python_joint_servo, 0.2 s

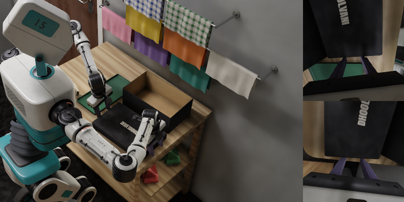R joints 96 88 -101 123 79 -76 -63, 392 -399 26, 22 -1 -98, 96 17 21, 55. L joints 104 -4 -105 106 89 -80 29, 336 -59 26, 20 8 -98, -97 -15 -21, 55. Torso joints 279. Base. Camera -470 -1209 1480, 50 51 -70, 75 -65 7
right.servo_j([1.677, 1.543, -1.767, 2.148, 1.385, -1.320, -1.108])
right.gripper.move(0.055)
left.servo_j([1.809, -0.076, -1.827, 1.857, 1.558, -1.388, 0.508])
left.gripper.move(0.055)
torso.move(0.279)
base.move(0.000, 0.000, 0.000)

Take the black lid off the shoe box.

right.servo_j([1.677, 1.539, -1.768, 2.153, 1.390, -1.318, -1.097])
left.servo_j([1.808, -0.079, -1.825, 1.855, 1.553, -1.381, 0.511])
